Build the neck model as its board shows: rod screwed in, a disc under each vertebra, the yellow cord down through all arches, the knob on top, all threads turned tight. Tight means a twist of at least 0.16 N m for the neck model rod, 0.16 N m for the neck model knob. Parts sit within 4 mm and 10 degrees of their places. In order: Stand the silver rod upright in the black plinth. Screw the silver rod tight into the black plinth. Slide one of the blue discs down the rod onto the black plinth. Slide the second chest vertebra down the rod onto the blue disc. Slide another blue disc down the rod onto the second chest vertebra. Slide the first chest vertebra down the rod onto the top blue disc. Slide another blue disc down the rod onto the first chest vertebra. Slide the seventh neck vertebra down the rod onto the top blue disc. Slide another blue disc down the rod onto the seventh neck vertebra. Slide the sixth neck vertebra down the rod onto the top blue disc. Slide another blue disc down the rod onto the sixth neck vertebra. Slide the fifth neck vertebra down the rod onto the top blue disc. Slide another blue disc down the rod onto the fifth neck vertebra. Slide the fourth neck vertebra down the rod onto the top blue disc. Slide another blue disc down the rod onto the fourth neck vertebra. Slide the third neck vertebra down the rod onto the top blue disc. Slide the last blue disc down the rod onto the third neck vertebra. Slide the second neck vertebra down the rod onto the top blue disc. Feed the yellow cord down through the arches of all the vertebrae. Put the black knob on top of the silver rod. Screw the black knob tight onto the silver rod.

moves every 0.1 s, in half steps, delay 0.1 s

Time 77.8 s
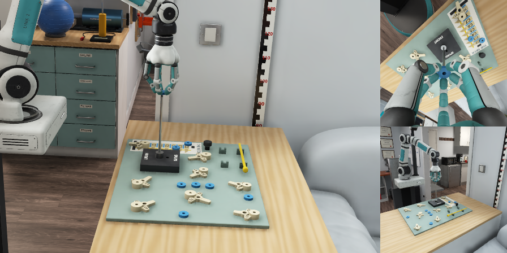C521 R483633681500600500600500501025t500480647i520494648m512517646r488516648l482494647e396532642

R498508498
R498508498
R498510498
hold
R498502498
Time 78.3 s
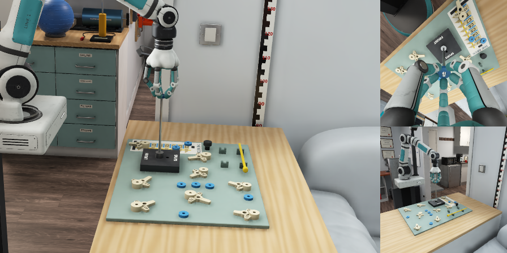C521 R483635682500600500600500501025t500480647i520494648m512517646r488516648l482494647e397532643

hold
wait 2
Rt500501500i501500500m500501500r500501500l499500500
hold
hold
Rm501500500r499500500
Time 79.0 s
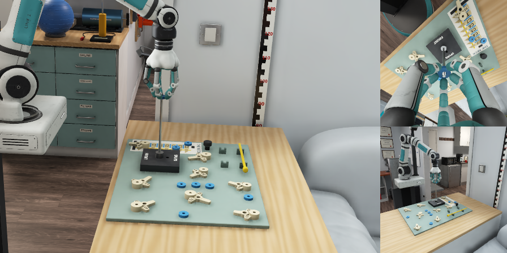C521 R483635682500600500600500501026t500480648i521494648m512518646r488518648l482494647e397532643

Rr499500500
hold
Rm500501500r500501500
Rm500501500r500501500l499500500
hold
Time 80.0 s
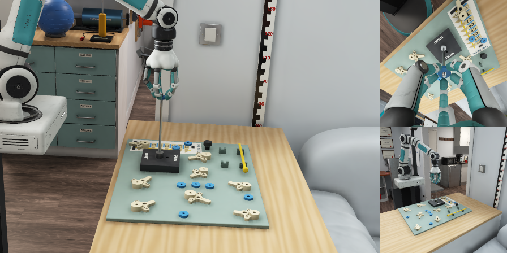C521 R482637681503600500600497501028t500480648i521494648m513518647r487519648l480493647e396532642

R494526498500500470500i501500500l499500500
R492530496501500462500m500501500r499500500
R490530496499500458500t500501500m500501500
R490528498499500458500i501499500
R492526498501500460500r500501500
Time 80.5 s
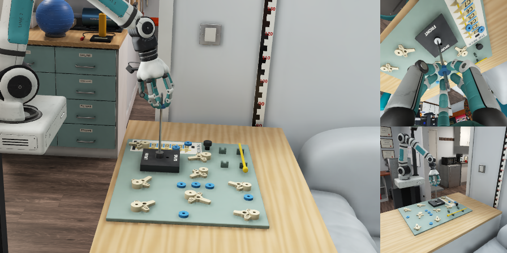C521 R482645681535594499594465501029t500480648i522493648m514519647r486518649l479493647e386530639

R492526498502500466500r500501500l499500500
R492524498502500472500
R494524498500500476500i501500500
R496524498500500480500
R498536500500500486500
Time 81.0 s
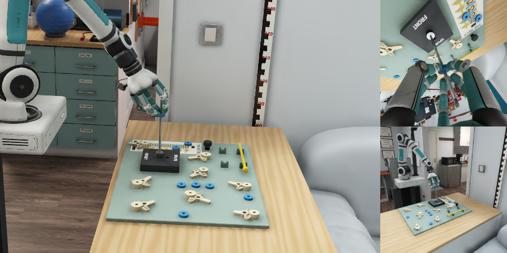C521 R480651681558582500582442501029t500480648i523493648m514519647r486519649l479493647e384530638

R498556500500500492500
R500574498
R502584498i501500500
R500584496
R500578496
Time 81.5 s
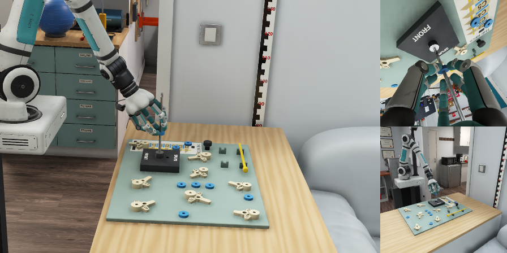C521 R480671681560580500580440501029t500480648i524493648m514519647r486519649l479493647e400534650

R500562498
R500542500
R500522500
hold
hold
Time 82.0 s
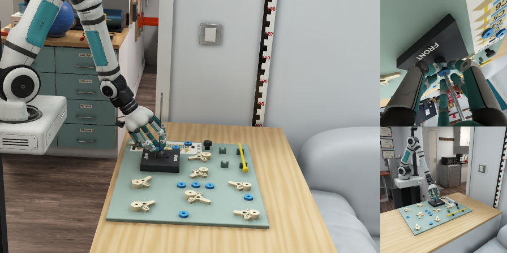C521 R480682681560580500580440501029t500480648i524493648m514519647r486519649l479493647e409538657

hold
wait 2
R502498498
hold
hold
R488496498500500504500t500499499i496501499m499498500r501498498l501500500
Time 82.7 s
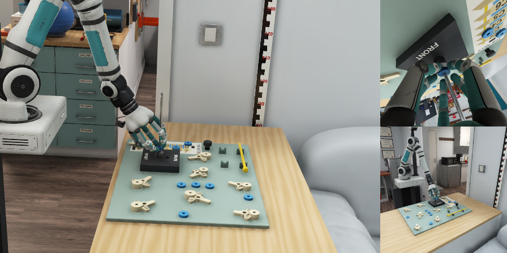C521 R481681681560580500580440501029t500479648i524493648m514519647r486519649l479493647e409538657

R478494498500500510500t500495498i500500499m501501500r499501498l498499500
R476492496500500514500t500491499i503498499m503504500r497504499l494498500
R478492496500500514500t500490500i508497500m505507500r495508500l491497500
R480492496500500516500t500489500i511496500m507509500r493509500l489496500
R482492496500500516500t500489500i512496500m507510500r493510500l489496500
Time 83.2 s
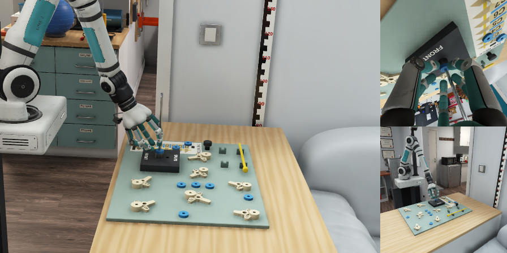C521 R476680681552585500585448501041t500470647i527491647m517523646r483523647l473491647e405536653

R484492498500500516500t500489500i512496500m507510500r493510500l488496500
R482492498500500516500t500489500i512496500m507510500r493510500l488496500
R482492502500500516500t500490500i511497500m507509500r493509500l489497500
R482492506500494516500i507498500
R482492508498490518500m503504500
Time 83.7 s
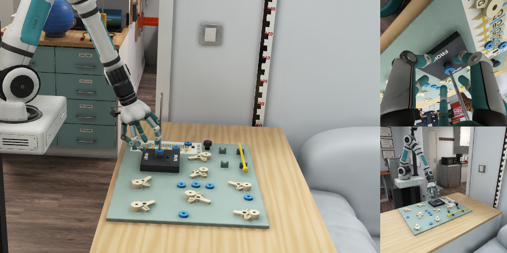C521 R471678681539592500592461501075t500454647i544486647m527537647r473537647l457486647e402534650

R482492510498488518500
R480492514498486518500
R480492512496486516500
R482492512496486516500
R482492512496486518500
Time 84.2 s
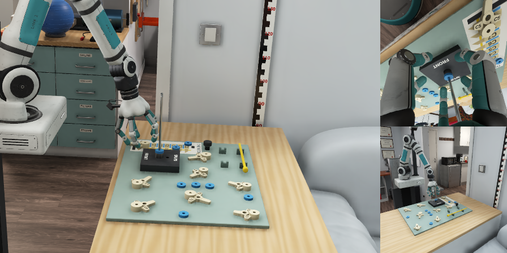C521 R466677684526597501596475512081t500452647i546485647m529539647r471539647l454485647e401534650

R482492512498486518500
R480494528496472516500
R479496564490438510500
R483498592488408506500
R495500596490394504500
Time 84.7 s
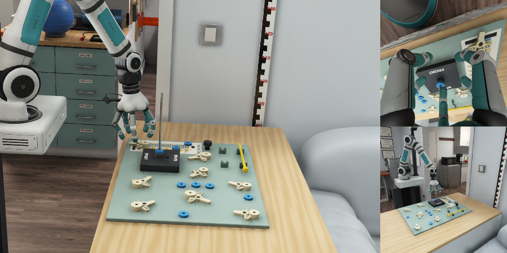C521 R461675696512599499587490549081t500452647i546485647m529539647r471539647l454485647e403536656

R513502582490394504500
R535500566492398504500
R551500553492402506500
R567500537494408504500
R580500527496412502500
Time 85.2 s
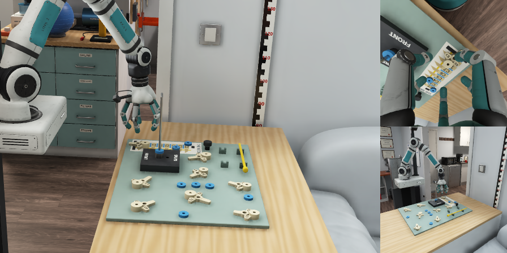C521 R469676715507600499511500599081t500452647i546485647m529539647r471539647l454485647e412543666

R586498515496414502500
R588498503496414502500
R588498491496414502500
R584498479496414502500
R582500469496414502500
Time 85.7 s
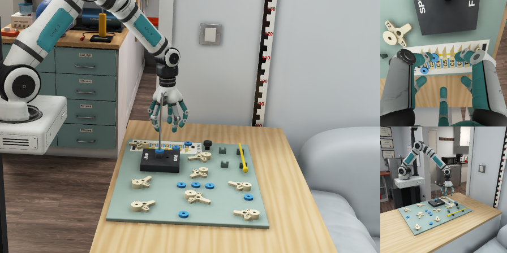C521 R490676718504600500443502582081t500452647i546485647m529539647r471539647l454485647e423550669

R579500459498414502500
R575498449498416502500
R573500443498416502500
R575516439500416502500
R571534441500420502500
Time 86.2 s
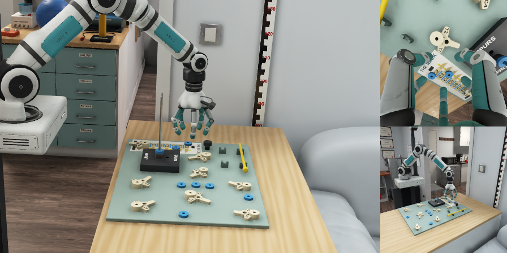C521 R514677705501600500400501509081t500452647i546485647m529539647r471539647l454485647e438561664

R545542461500448500500
R516538484500478498500
R500520496500494498500
hold
R498498498
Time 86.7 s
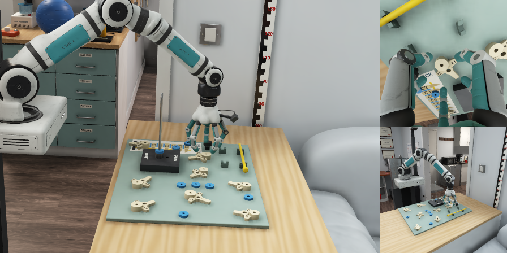C521 R522686698500600500403500476081t500452647i546485647m529539647r471539647l454485647e444567663

hold
hold
hold
R496496500
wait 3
R496512498t500504500i496501500m498497500r503497500l504501500
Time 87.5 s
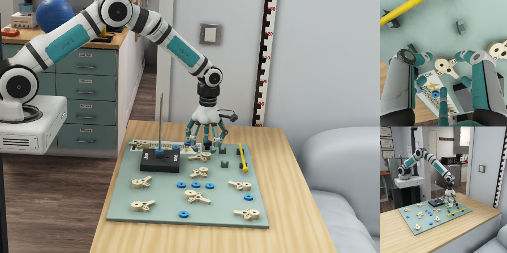C521 R522686699500600500403500477081t500452647i546485647m529539647r471539647l454485647e444566663

R496526498t500505500i495502500m497496500r503496500l505501500
R496536498t500505500i495502500r503496500l505501500
R498534498t500505500i495502500m497496500r503495500l505502500
R498526498t500505500i495501500m497496500r503495500l505502500
R498516498t500505500i495501500m497496500r503495500l505502500
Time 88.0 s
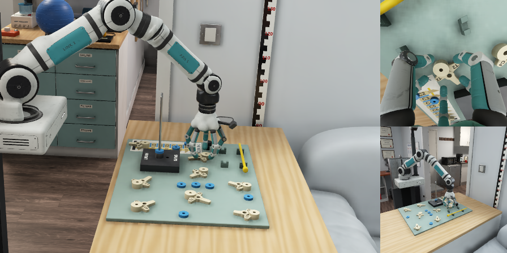C521 R521694699500600500403500477069t500458647i540487647m525535647r475534647l460487647e446571665

Rt500505500i495501500m497496500r504496500l505502500
Rt500505500i495502500m497496500r504496500l506502500
Rt500505500i495502500m497496500r504496500l506502500
R498498498t500505500i495502500m497496500r503495500l506502500
Rt500505500i495502500m497496500r503495500l506502500
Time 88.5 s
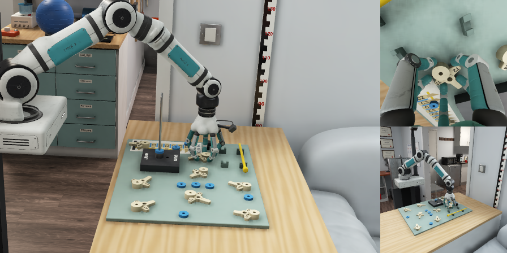C521 R521695699500600500403500477053t500466647i533489647m521529647r480528647l468490647e446571665

Rt500503500i495502500m497496500r503495500l506502500
Rt500500499i495502500m497496500r500499500l506502500
Ri494502500m499500500r500500499l506502500
Ri494502500l506502500
Ri494502499l501500499
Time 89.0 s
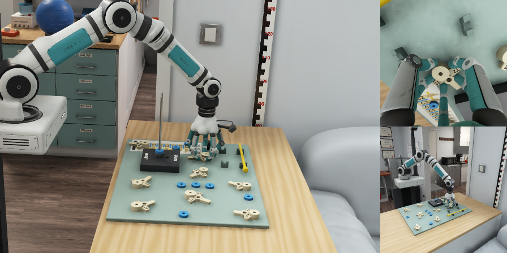C521 R521695698500600500403500477049t500467646i526492647m519526647r481527647l475492648e446571665

Ri498500499m499499499r501498499l503501499
Rt500504499i493502496m495493497r505493497l508502496
Rt500508498i488503494m492489495r508488495l514504494
Rt500511496i484505492m490486493r510486493l518506491
Rm491487494
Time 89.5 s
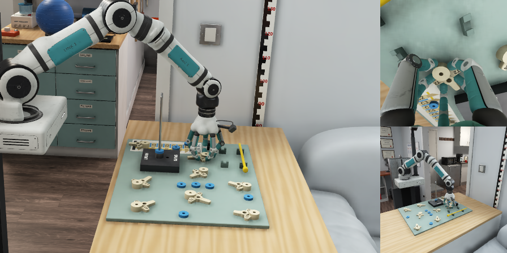C521 R521695698500600500403500477046t500468646i524493646m517525646r482525646l476492647e447571665

Rm492488494r508488494
Ri485504493
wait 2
R498482500
R498462498500502500500
R496432496500510500500
R494410492500526500500
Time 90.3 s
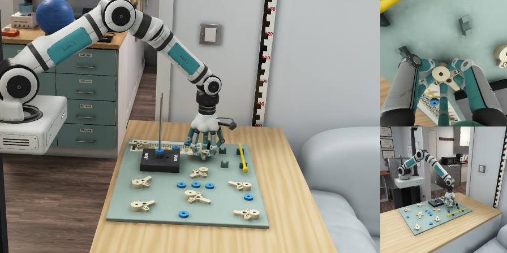C521 R521690699500600500402500478045t500468646i523493646m517524646r483524646l476493647e444567664

R488410486500560500500
R484422480500592500500
R482430478500606502500
R482432480500608500500
R478434478500608500500i485503493l517504492
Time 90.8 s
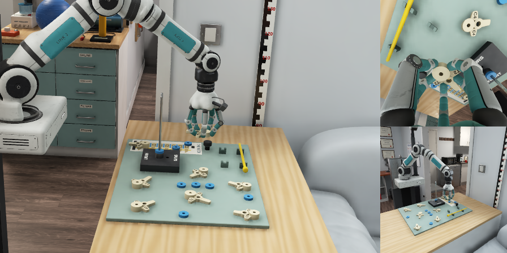C521 R518669695500600500412500547045t500468646i523493646m517524646r483524646l476493647e435555659

R474434478500608500500
R468434478500608502500
R464434479500608500500
R458436481500606500500
R452438481500604500500
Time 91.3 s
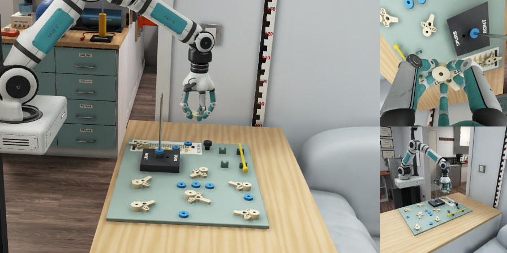C521 R511653690501600500483500599045t500468646i523493646m517524646r483524646l476492647e426546654

R448438481502602502500
R444436481502602500500
R440436481500604500500
R436438483500604502500
R438444483500600502500
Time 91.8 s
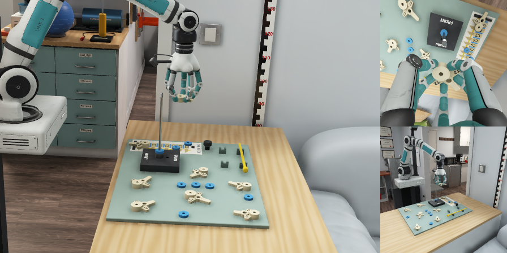C521 R497637685501600500571499570045t500468646i523493646m517524646r483524646l476492647e410536647

R440454483500596502500i485502493m493488495r507488495l518504491
R454480487500572500500
R474510494500540500500
R490518496500518502500
R498508498
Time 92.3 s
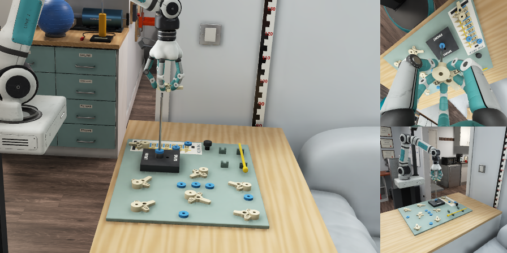C521 R484630682501600500600499504045t500468646i523492646m517524646r483524646l477492647e397532643

R498500498
hold
hold
hold
R498500496
R500502496
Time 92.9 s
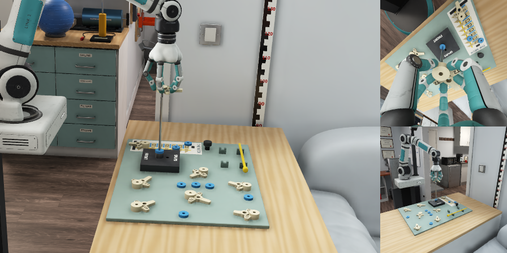C521 R484630682500600500600500503045t500468646i523492646m517524646r483524646l477492647e398532643

R502504496
R502506496500502498500
R498508496
R496508498t500511495m493489495r506488495
R498512498
